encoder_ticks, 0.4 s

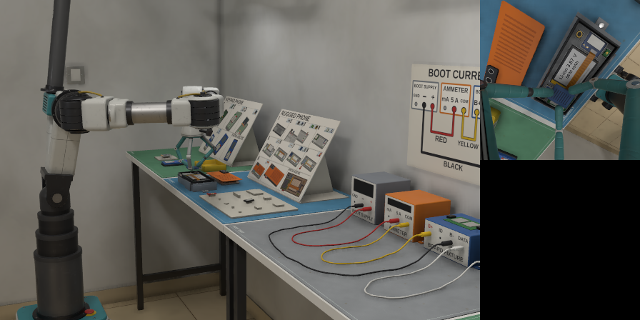R joints 99 30 -88 101 -89 88 71, 507 -4 38, 3 7 -100, -100 1 -3, 31, tips 0 -19 166, 21 11 167, -21 10 167. Torso joints 243. Base. Camera -232 -2102 518, 40 90 -19, 91 -41 0
3177,2390,1043,3194,1037,3049,2857,31,0,-19,166,21,11,167,-21,10,167,243,0,0,2048

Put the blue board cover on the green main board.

3161,2351,1037,3196,1018,3031,2892,16,0,-19,166,15,9,165,-15,8,165,243,0,0,2048
